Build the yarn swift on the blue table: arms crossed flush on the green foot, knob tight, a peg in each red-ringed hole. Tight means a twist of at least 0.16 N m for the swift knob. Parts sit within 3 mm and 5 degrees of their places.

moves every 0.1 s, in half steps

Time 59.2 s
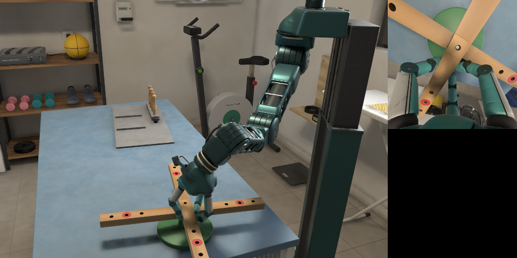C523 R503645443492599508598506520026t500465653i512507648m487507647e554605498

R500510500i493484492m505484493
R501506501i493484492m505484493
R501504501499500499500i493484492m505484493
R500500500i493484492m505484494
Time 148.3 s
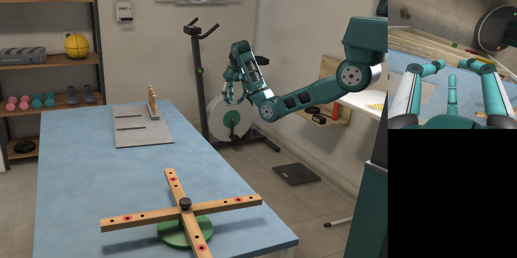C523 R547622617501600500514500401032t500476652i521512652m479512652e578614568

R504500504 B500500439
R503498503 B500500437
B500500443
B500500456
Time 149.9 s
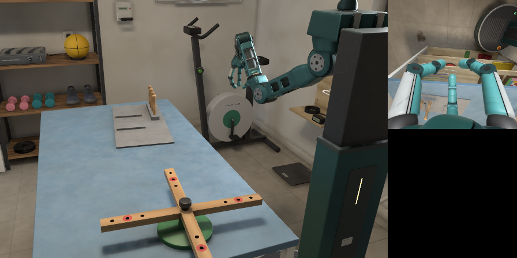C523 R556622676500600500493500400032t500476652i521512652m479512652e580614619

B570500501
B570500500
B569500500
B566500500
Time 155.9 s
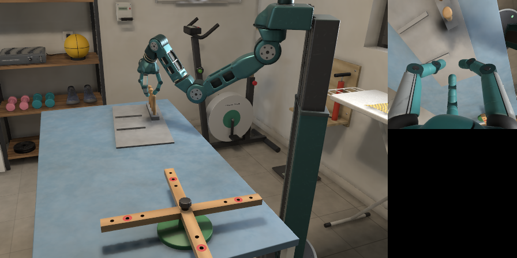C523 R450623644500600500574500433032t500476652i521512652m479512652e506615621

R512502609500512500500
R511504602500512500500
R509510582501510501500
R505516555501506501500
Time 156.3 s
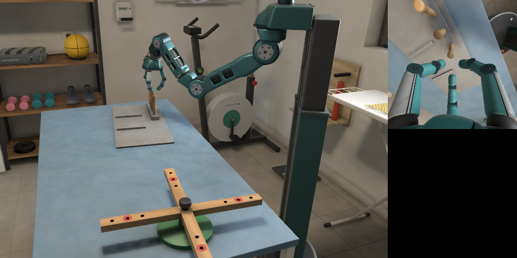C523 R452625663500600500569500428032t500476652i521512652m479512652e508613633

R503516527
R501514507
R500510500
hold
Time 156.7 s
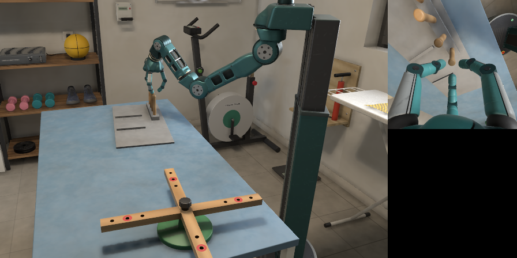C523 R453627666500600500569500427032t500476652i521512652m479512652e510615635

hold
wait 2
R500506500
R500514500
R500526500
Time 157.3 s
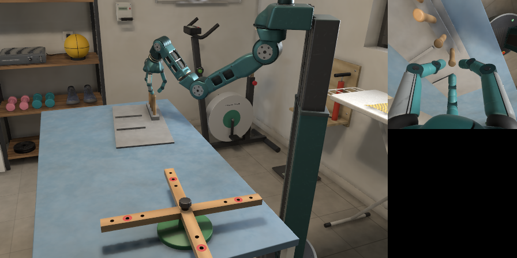C523 R453629666500600500569500427032t500476652i521512652m479512652e510615635

R500534500
R499540501500502500500
R499538501
R500528500
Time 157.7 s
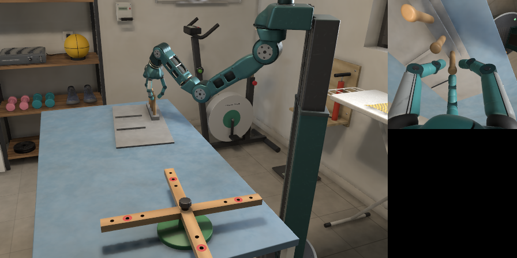C523 R452637666500600500568500427032t500476652i521512652m479512652e513619633

R499516499t500503500i498499500m502499500
R500508500t500508500i493496500m507496500
Rt500512500i490494500m510494500
R500500500t500511500i491495500m510494500
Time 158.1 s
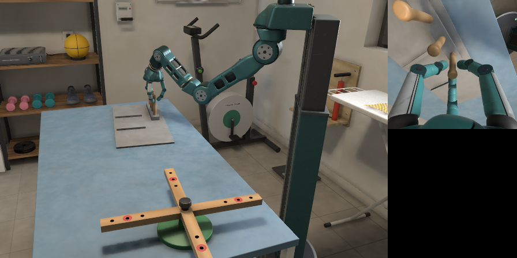C523 R452639666500600500568500427019t500483653i516509653m484509652e514620633

Rt500507497i492495496m508495496
Rt500501499i498499499m502499499
Rt500509495i488493493m512493493
Rt500517492i480488487m521488487
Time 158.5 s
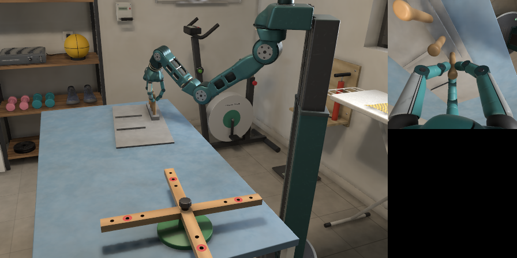C523 R452639666500600500568500427011t500487652i512507652m488507652e514620633

Rt500524486i471483478m529483478
R500498500t500522487i472484479m528484479
R500486500t500521487i474485480m527485480
R500470500t500520488i475486482m525485481
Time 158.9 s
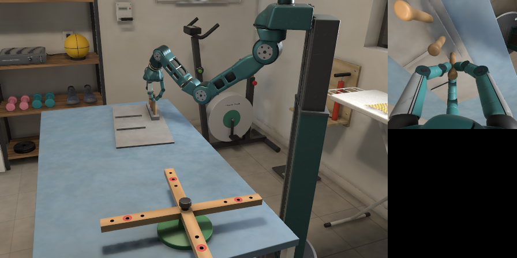C523 R452638666500600500568500427008t500489651i511506651m489506652e513620633

R499442496500498500500t500519489i476486483m525486482
R496424484500496500500m524486483
R487440449500490500500t500518489i477487483
R481470413499484499500
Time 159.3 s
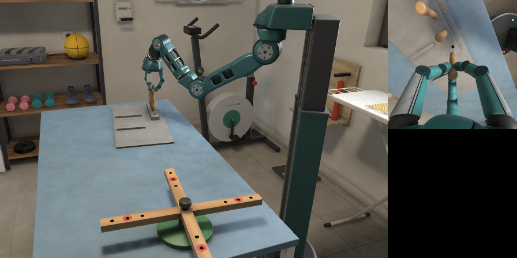C523 R451625661499600500571501429008t500489651i511506651m489506652e508614632

R476484393499480499500
R475486392500478500500t500518490i477487484m523487484
R475488395500478500500
R475488395500478500500
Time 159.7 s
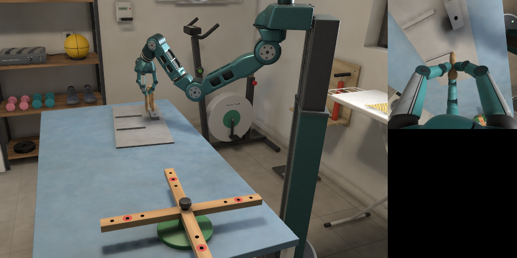C523 R446622638500600500581500441008t500489651i511506651m489506652e504613620

R476486393500480500500
R478486392500480500500
R479488393500480500500i478487485
R485490393497478500500t500517490
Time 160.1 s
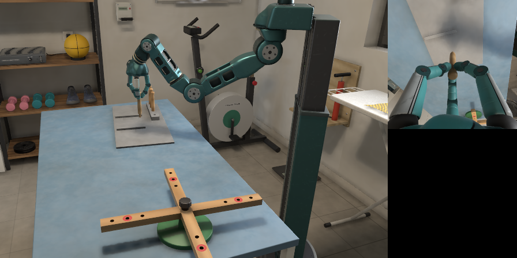C523 R441619615500600501589500454008t500489651i511506651m489506652e502610607

R495490392497478500500
R506492393500480500500
R516494392500480500500
R526496393499480501500
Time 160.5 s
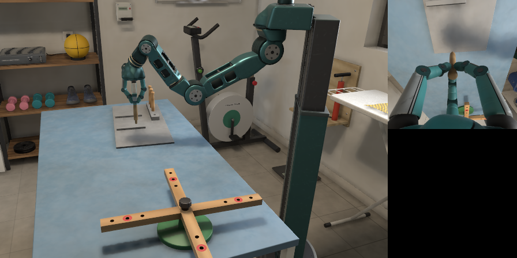C523 R441618592500600501595500469008t500489651i511506651m489506652e502608594

R534498396499478501500
R540500399500478500500
R543500399499480499500
R543500399499480499500
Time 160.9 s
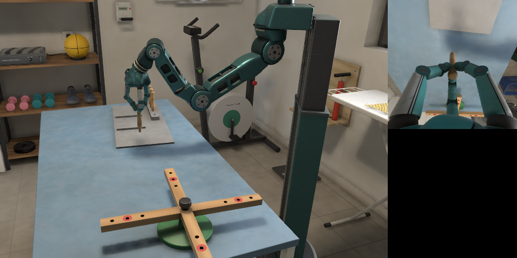C523 R450618570500600500599500484008t500489651i511506651m489506652e507610582

R543500399500478500500
R543500399500478500500
R544500401499480499500
R543500399499480499500
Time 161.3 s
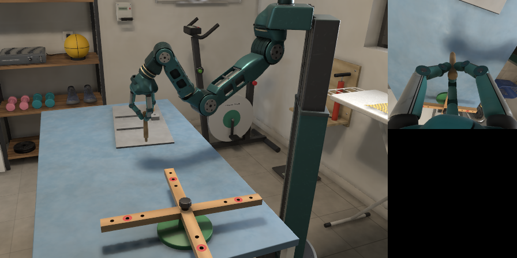C523 R459618548500600500600500500008t500489651i511506651m489506652e513610570

R543500399500478500500
R543498399499478501500
R544498401499480499500
R545500399499480499500
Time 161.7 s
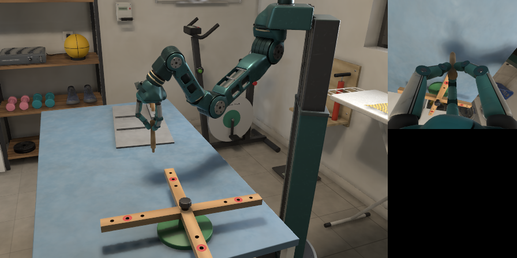C523 R468618526500600500599500515008t500489651i511506651m489506652e519608559

R545500399499480501500
R551500402499482501500
R558500407500482500500
R565500414500480500500
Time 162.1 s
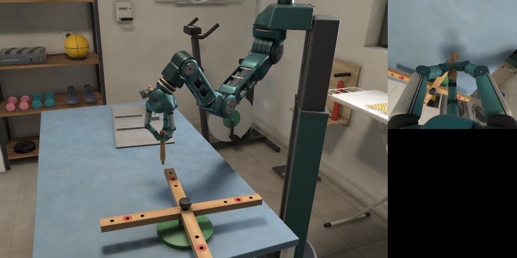C523 R479618505500600501596500529008t500489651i511506651m489506652e527603548

R574500422497480500500
R580498427497482500500
R587498435500480500500
R592500440500480500500
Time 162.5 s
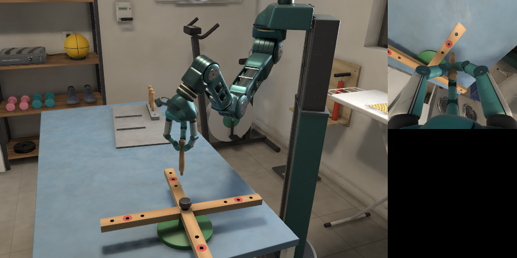C523 R496618489500600500590500543008t500489651i511506651m489506652e537602541

R595500443500480500500
R595500446499480499500
R594500445499480499500
R594500445500482500500
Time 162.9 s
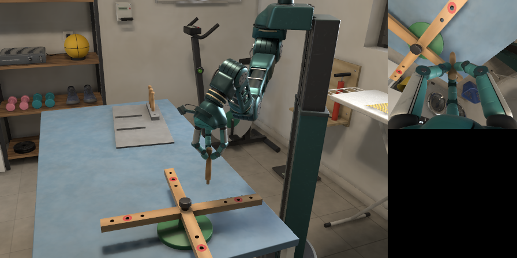C523 R516618477500600500583500556008t500489651i511506651m489506652e548601535

R594498445500482500500
R586500449499482499500
R569504460499486499500
R548508472500490500500
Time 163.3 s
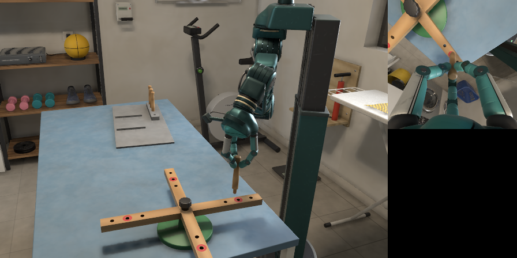C523 R534618466500600500575500566008t500489651i511506651m489506652e559598531

R524510485
R509512495499498499500
R503510500
R500506500
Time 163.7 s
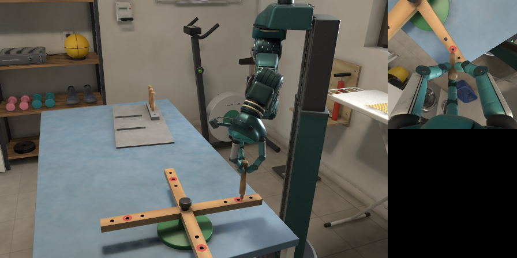C523 R538620464500600500574500568008t500489651i511506651m489506652e561598530

hold
R499500501
hold
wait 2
R499500501
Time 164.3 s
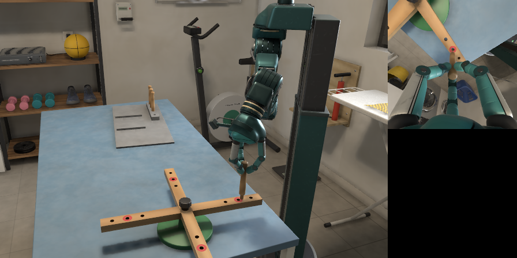C523 R538621464500600500574500568008t500489651i511506651m489506652e561599531

R494500503
R491502505
R490502507499500501500
R491502505
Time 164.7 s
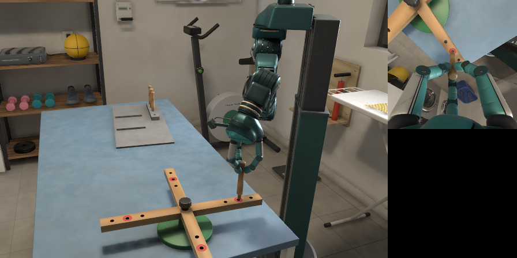C523 R536621465500600499574501568008t500489651i511506651m489506652e560600531

R494504503
R499504501
R500508500
R500510500
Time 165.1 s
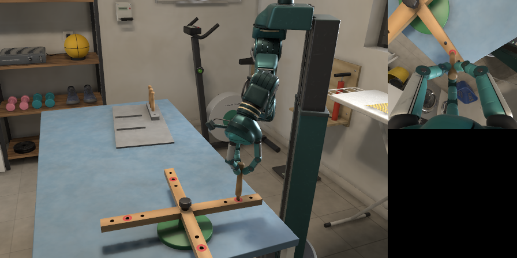C523 R535623465500600500574501568008t500489651i511506651m489506652e559601532

R500512500
R500510500
R500512500
R501512501
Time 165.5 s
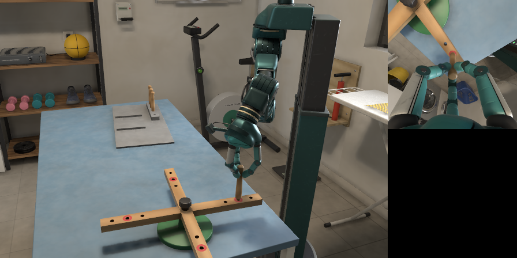C523 R535625465500600500574501568008t500489651i511506651m489506652e560602532

R501512501
R500510500
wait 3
R500500500t500509495i488494493m512493493
Rt500501500i499500500m501500500
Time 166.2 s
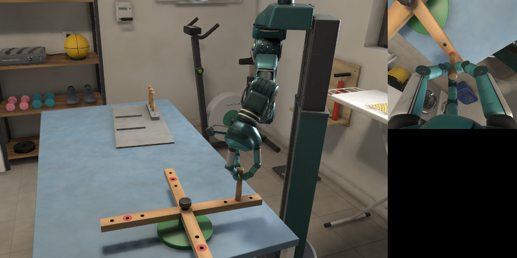C523 R535627465500600499574501568008t500488652i511506651m489507652e560603533

Rt500499500i501500500m499500500
Rt500499500i501501500m499501500
Rt500498499i501501499m499501499
Rt500498499i502501499m498501499
Rt500490500i508505500m492505500
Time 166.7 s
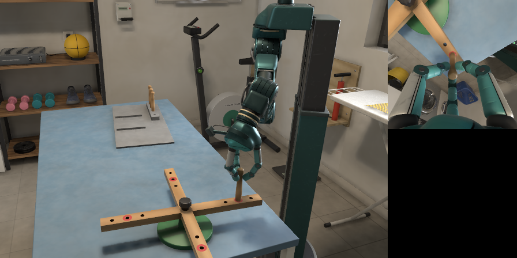C523 R535627465500600499574501568014t500485651i513508651m486508652e560603533

hold
Rm494503501
R500498500
R500486500
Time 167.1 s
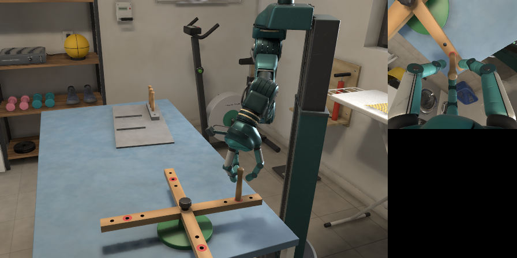C523 R535627465500600499574501568031t500476652i521512652m479512652e560603533

R500468500
R499442501
R491424508500502500500
R460444527500508500500
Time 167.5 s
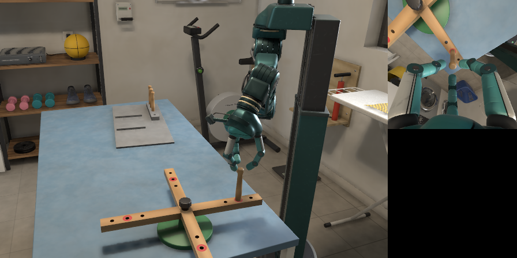C523 R535616465500600499574501567032t500476652i521512652m479512652e559597530

R426480547500514500500
R408504560501518499500
R405508562501518499500
R406508561500518500500
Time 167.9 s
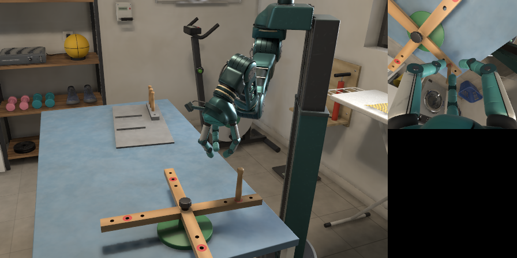C523 R517614477500600499581500558032t500476652i521512652m479512652e548600534

R411510560501520501500
R411510560501520501500
R409508561500520500500
R410508562500518500500
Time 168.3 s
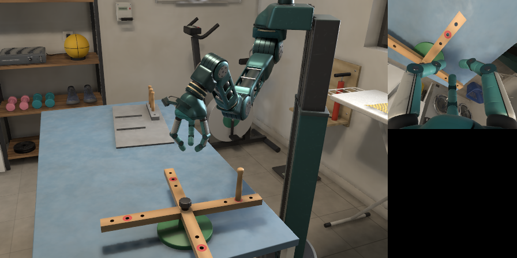C523 R498616490500600499589501545032t500476652i521512652m479512652e537603541

R412508564500518500500
R416506571501520501500
R423506578501520501500
R432504586500520500500
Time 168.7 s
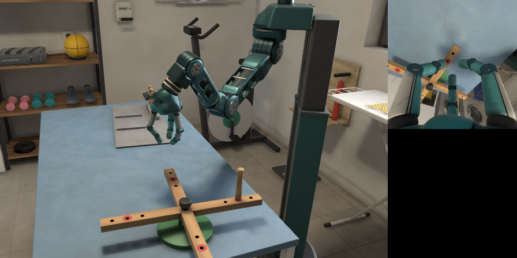C523 R479617505499600500595501532032t500476652i521512652m479512652e527604549

R439504590500518500500
R448502596500518500500
R453500599501518499500
R457500601503520500500
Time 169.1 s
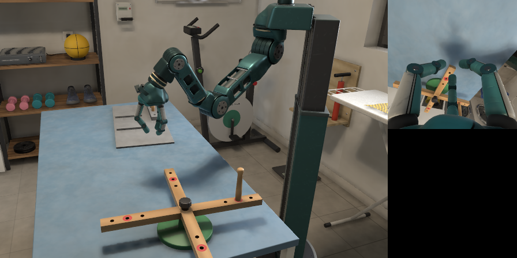C523 R468618526500600499598500519032t500476652i521512652m479512652e519608559

R459498602501520501500
R459500602500520500500
R459500602501520499500
R459500602501520499500
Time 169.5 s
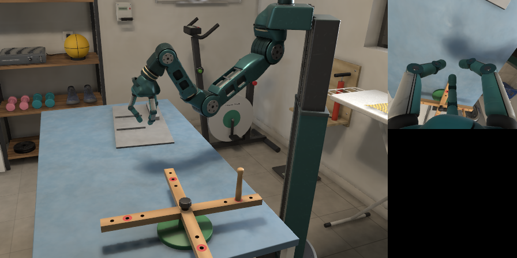C523 R459618548500600500600500504032t500476652i521512652m479512652e513611571

R460500601501520501500
R459500602501522501500
R459500602500522500500
R457498601500520500500
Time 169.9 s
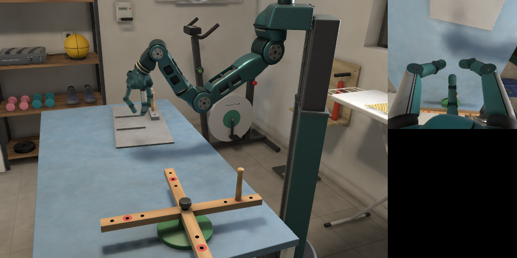C523 R450618570500600500599500488032t500476652i521512652m479512652e507611583

R457498601500520500500
R459500602500520500500
R462500602501520501500
R465500602501520501500
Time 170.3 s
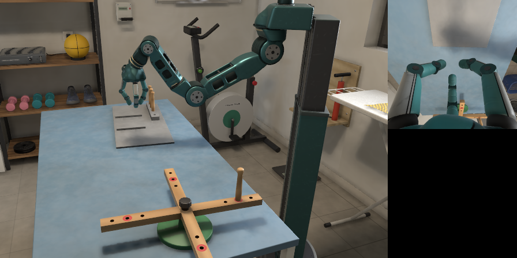C523 R441618591500600499596500473032t500476652i521512652m479512652e502609595

R470500605500520500500
R478502608500520500500
R488504610501518501500
R501506609501518501500
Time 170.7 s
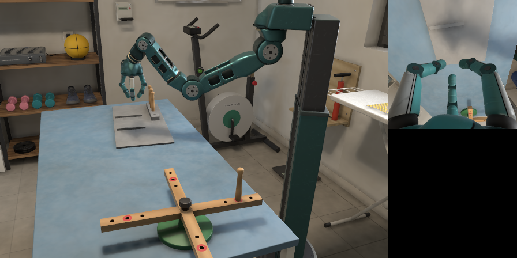C523 R436618615500600499592500460032t500476652i521512652m479512652e500607608

R510508609501520501500
R518508607501520499500
R522508605501520499500
R524508607500520500500
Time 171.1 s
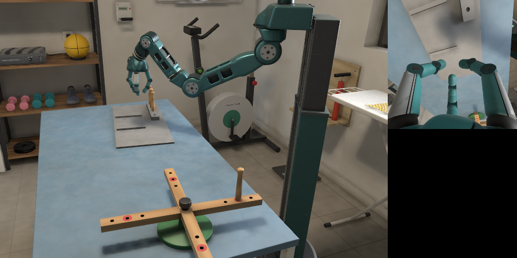C523 R440620638500600500585500447032t500476652i521512652m479512652e501608621

R524508607501520501500
R524508607501520501500
R524510607500520500500
R524508604500518500500
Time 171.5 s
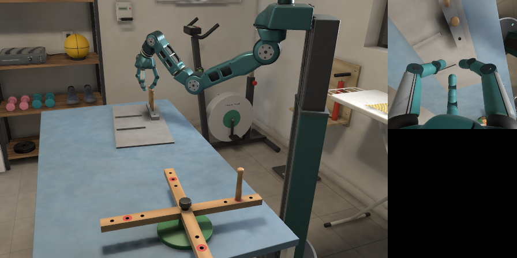C523 R445622661500600500576500435032t500476652i521512652m479512652e505608633

R521508598501518499500
R516514575501514499500
R513518551501510501500
R508518526
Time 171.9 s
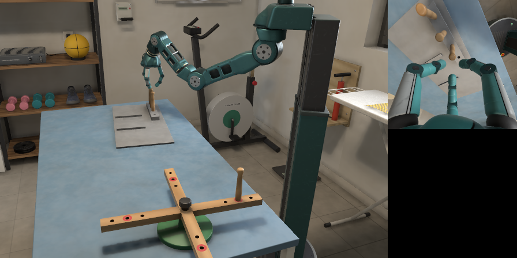C523 R449625678500600500568500427032t500476652i521512652m479512652e508607642

R501514507
R500510500
hold
R500502500
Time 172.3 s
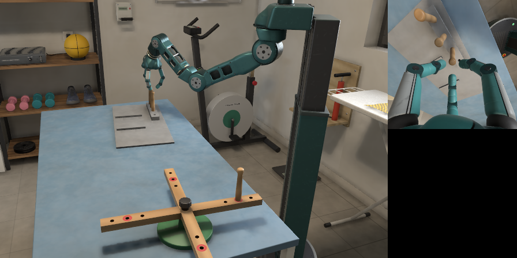C523 R449627679500600500568500427032t500476652i521512652m479512652e509608642

hold
R500500500
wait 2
R500506500
R500512500
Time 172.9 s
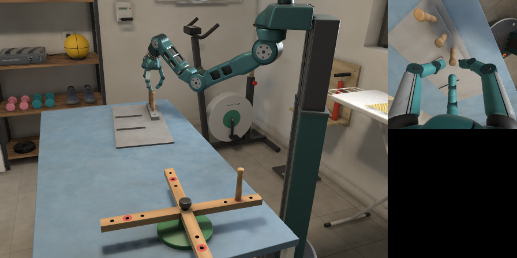C523 R449628679500600500568500427032t500476652i521512652m479512652e509609642

R500526500
R501536501
R501540501
R501538501
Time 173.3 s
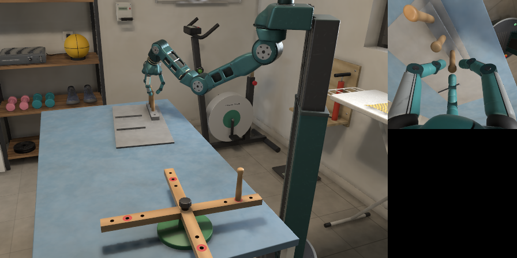C523 R449635679500600500568500427032t500476652i521512652m479512652e511612641

R500528500
R500518500t500502500i499499500m502499500
Rt500507500i494496500m507496500
Rt500511500i491495500m510494500
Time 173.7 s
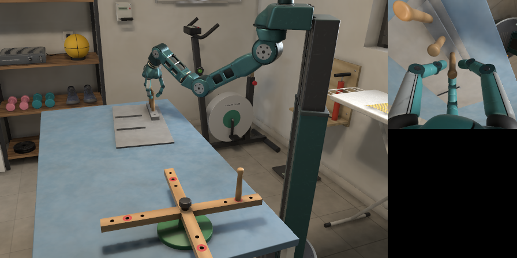C523 R449639679500600500568500427024t500480652i518511652m482510653e512614640

R500500500t500511500i490495500m510494500
Rt500502499i496498498m505497498
Rt500510495i485492492m515491491
Rt500519489i476486483m525486482
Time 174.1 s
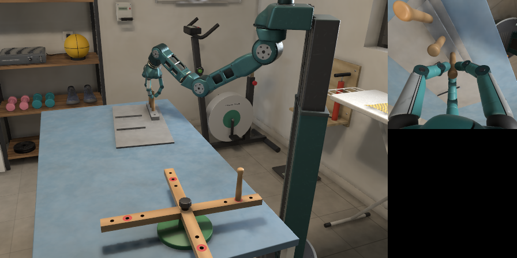C523 R449639679500600500568500427009t500487651i512507651m489506651e512614640

Rt500523486i472484479m528484478
Rt500523486i472484478m528484477
R500496500
R500486500
